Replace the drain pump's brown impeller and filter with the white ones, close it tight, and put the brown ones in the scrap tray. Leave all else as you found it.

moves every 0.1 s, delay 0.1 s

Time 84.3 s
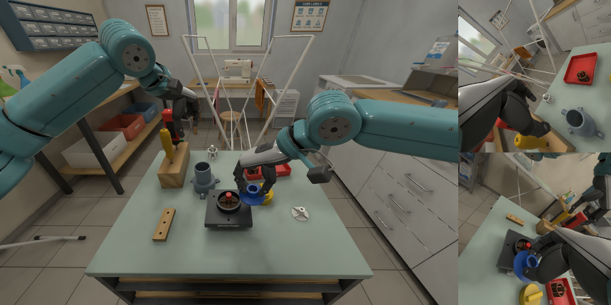C535 R516575317500600500410500543023t516527624i524565625m506566625e604531284 L473552352500600504457503410032t515486624i515421625m506456574e408537294 E500535

R542531494 L534517459498522500500t500491500i500505500
R533534495 L534517458498522500500t500493500i500505500e503510502
R519539497 L534517458498522500500t500499499i500505499e506509503
R507535499 L533518460498522500500t501492498i502514497m500500498
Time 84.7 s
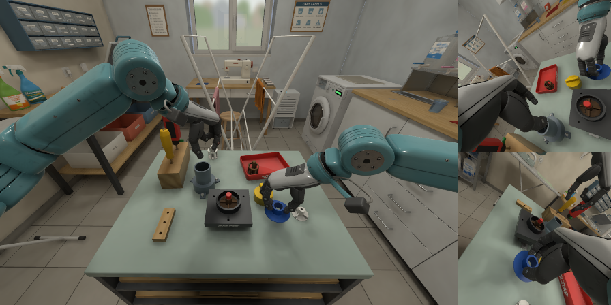C535 R532589314500600500410500543023t516527624i524565625m506566625e617539272 L487559334500600502431501428018t515476624i515429625m506456574e408542294 E500535

R501523500 L531521462498522500500t500499500i500501500m500500501
R500511500t500505499i500498499m500498499 L525527470499517500500t501491498i501507498m500500499
R500504500t499500500i500499500m500499500 L513536484t500502501i499495501m500500501
Rt500499500i500501500m500501500 L505532494i499496501
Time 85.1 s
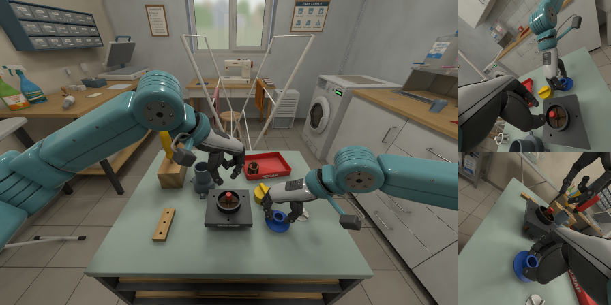C535 R533598314500600500410500543024t516527624i524566625m506566625e618544271 L499569320500600500414500449008t516470623i516437624m506456573e412548296 E500535

Rt500499500i500502500m500502500 L501517499
Rt500498500i500503500m500503500 L500503500500500500500
Rt500497500i500503500m500503500
Rt500493500i500508500m500507500
